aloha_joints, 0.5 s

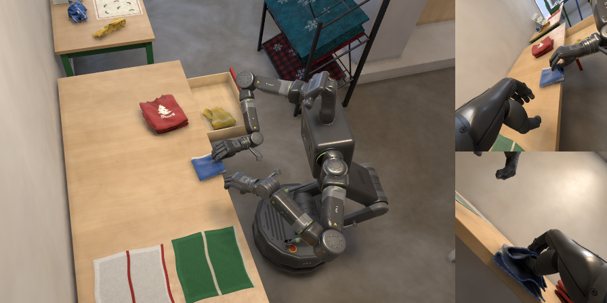R joints 91 35 -123 123 -42 -77 108, 515 -34 823, 81 25 -53, 44 35 83, 0, tips 17 44 122, 23 57 126, 4 54 124, -13 50 122, -28 52 110. L joints 95 76 -74 129 87 -49 11, 448 194 923, 17 -17 -97, -69 69 -24, 40, tips 15 -20 124, 21 -74 125, 4 -75 125, -13 -75 121, -27 -77 109. Torso joints 173. Base. Camera 667 1136 2383, -11 -61 -78, -99 10 6
[1.654, 1.327, -1.295, 2.256, 1.513, -0.850, 0.195, 0.41, 0.015, -0.020, 0.124, 0.021, -0.074, 0.125, 0.004, -0.075, 0.125, -0.013, -0.075, 0.121, -0.027, -0.077, 0.109, 1.587, 0.613, -2.150, 2.145, -0.725, -1.348, 1.893, 0.00, 0.017, 0.044, 0.122, 0.023, 0.057, 0.126, 0.004, 0.054, 0.124, -0.013, 0.050, 0.122, -0.028, 0.052, 0.110, 0.173, 0.000, 0.000, 0.000]

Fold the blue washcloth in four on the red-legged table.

[1.654, 1.327, -1.295, 2.256, 1.514, -0.851, 0.195, 0.41, 0.015, -0.019, 0.124, 0.021, -0.074, 0.125, 0.004, -0.075, 0.125, -0.013, -0.075, 0.121, -0.027, -0.077, 0.109, 1.589, 0.610, -2.169, 2.146, -0.741, -1.358, 1.903, 0.00, 0.016, 0.040, 0.123, 0.021, 0.056, 0.125, 0.004, 0.058, 0.125, -0.013, 0.059, 0.122, -0.028, 0.059, 0.110, 0.173, 0.000, 0.000, 0.000]
